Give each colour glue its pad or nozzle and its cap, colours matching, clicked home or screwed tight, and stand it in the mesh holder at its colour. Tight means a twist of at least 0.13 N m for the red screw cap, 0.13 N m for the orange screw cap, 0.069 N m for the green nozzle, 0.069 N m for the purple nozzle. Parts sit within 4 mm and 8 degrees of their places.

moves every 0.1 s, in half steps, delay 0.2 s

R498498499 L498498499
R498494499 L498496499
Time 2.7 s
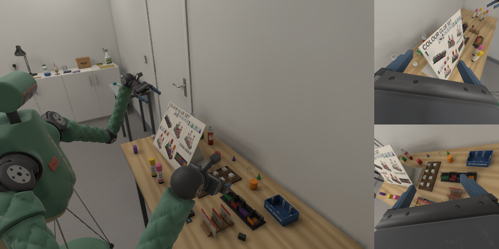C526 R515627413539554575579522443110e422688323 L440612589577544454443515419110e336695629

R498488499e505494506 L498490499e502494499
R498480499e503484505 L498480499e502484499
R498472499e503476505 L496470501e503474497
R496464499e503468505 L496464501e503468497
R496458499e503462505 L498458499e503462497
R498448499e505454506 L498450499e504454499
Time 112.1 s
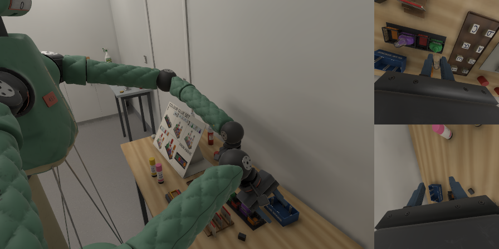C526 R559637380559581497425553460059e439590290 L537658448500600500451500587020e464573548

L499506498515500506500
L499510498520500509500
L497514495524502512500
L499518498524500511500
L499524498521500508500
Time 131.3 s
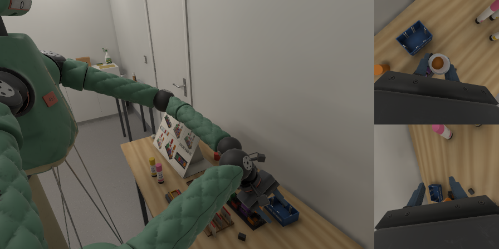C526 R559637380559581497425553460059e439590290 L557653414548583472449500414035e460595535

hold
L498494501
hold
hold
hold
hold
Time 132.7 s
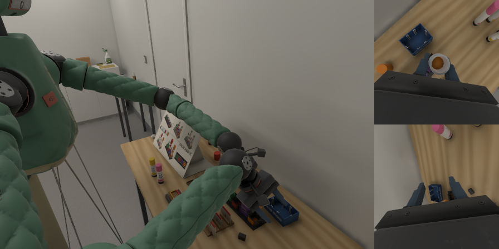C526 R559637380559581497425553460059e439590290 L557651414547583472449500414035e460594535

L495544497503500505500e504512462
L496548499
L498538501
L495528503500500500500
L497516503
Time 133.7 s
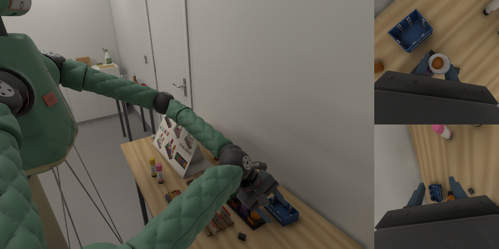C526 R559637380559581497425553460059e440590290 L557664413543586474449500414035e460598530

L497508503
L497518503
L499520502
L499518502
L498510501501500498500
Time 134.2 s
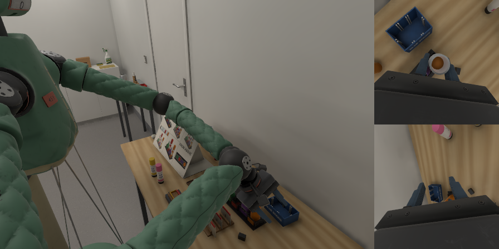C526 R559637380559581497425553460059e440590290 L557668413543586474449499414035e459600529

L497504503
hold
hold
hold
L498496501500500500512
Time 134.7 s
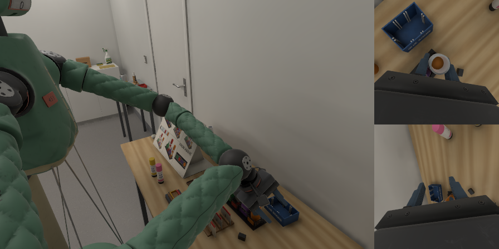C526 R559637380559581497425553460059e440590290 L557670413544586474449500414035e458601529

hold
hold
hold
L496494501
L496484501
L498468501
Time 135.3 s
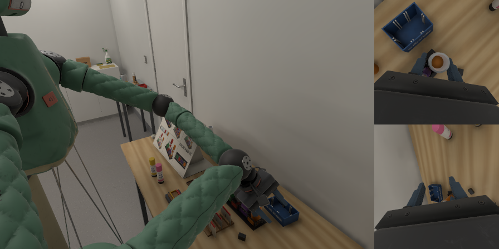C526 R559637380559581497425553460059e440590290 L557670413544586474449500414047e458601529

L499444502
L499428502
L498428508
L495442519502500499500
L497450551505502495500
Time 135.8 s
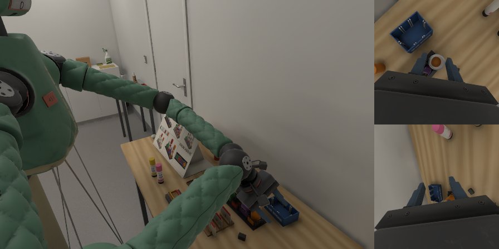C526 R559637380559581497425553460059e440590290 L557661414544586474449500414047e460596531

L497454582506502491500
L498458611509502490500
L496458625511502490500
L495460635513502489500e479468594
L494464633511504489513e476468591
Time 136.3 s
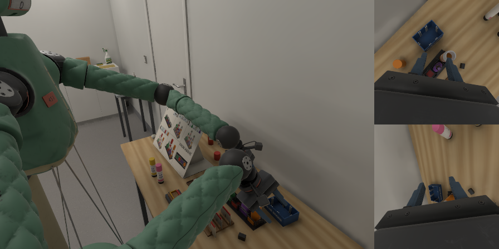C526 R559637380559581497425553460059e440590290 L557647432549585479448508415047e458588552

L493464637513504489500e470468591
L491468636515504491500e467470586
L488470633514504493500e466468580
L485472635516506496500
L481474636515506498500
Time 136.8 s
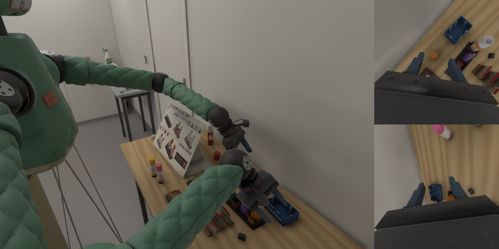C526 R559637380559581497425553460059e439590290 L555639466556582487447523418060e449579578

L478476637516506500500
L474482636514508502500e451466574
L470486631511508505500
L465492631508508508500
L459500630506508510500
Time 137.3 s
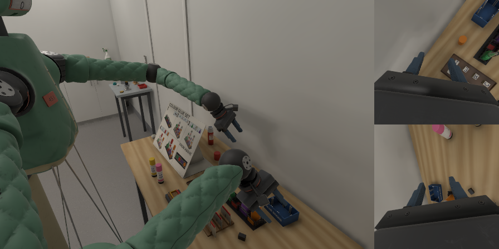C526 R559637380559581497425553460059e439590290 L550634501556583494442533425060e434570601

L456506627503510513500e436480562
L451510624498510516500e438480556
L449514623495510519500e437486552
L444520618491508520500e436494547
L444522611488508522500
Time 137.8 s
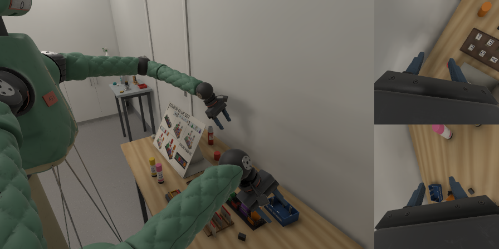C526 R559636380559581497425553460059e439589290 L541635530548588492434530431060e419565616

L442524611488508522500
L443526605488510522500
L447526598489508520500
L458524580490506516500
L471520554493506511500
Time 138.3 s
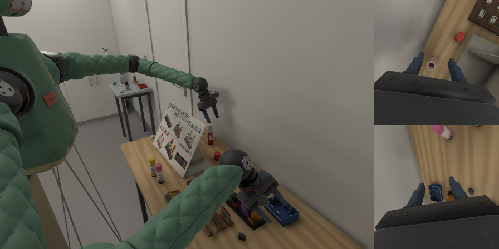C526 R559637380559581497425553460059e439590290 L526642562527594479424508435060e397564629

L484522529496504507500
L497522503
L502512494
L501502496e519500491
hold
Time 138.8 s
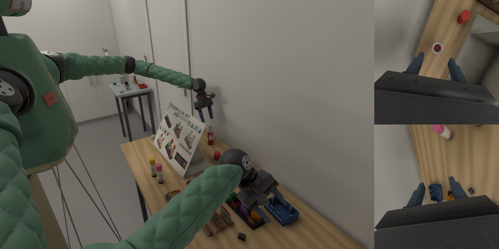C526 R559637380559581497425553460059e439590290 L521648572520595474422499438060e394565630

hold
L497510495
L503524490
L508546484501498498500
L511558480
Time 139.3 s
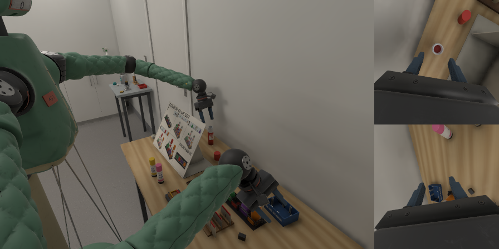C526 R559636380559581497425553460059e439590290 L521650571520595474422499438060e396566630

L509560480
L508546486
L506532491
L502520494
L501508498
